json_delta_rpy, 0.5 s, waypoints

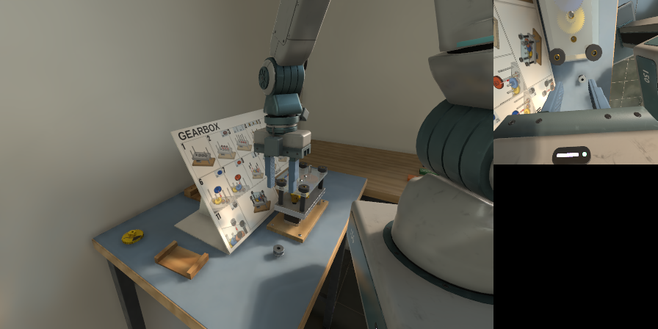R 315 -142 1000, -5 4 -100, -93 35 6, 42. Base. Camera 273 321 1231, 24 -90 -37, -97 -25 -1

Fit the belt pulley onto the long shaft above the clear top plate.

{"arm": {"position": {"x": -6.0, "y": 49.3, "z": -61.7}, "rotation": {"roll": 5.6, "pitch": -2.1, "yaw": 52.1}}, "base": {"forward": -0.1, "left": 0.0, "turn_left": 0.0}}
